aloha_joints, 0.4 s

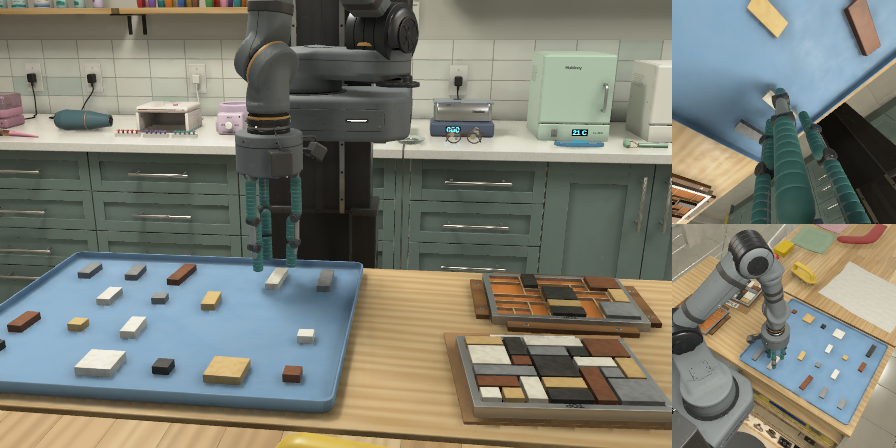R joints -67 99 42 130 -3 10 -31, 367 -7 46, 0 -1 -100, -5 -100 0, 45. Torso joints 858. Base. Camera 1324 215 406, -95 -12 -30, -12 99 0
[-1.175, 1.727, 0.728, 2.262, -0.055, 0.167, -0.534, 0.35, 0.858, 0.000, 0.000, 0.000]

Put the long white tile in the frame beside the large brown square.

[-1.182, 1.733, 0.790, 2.249, -0.053, 0.110, -0.507, 0.35, 0.858, 0.000, 0.000, 0.000]
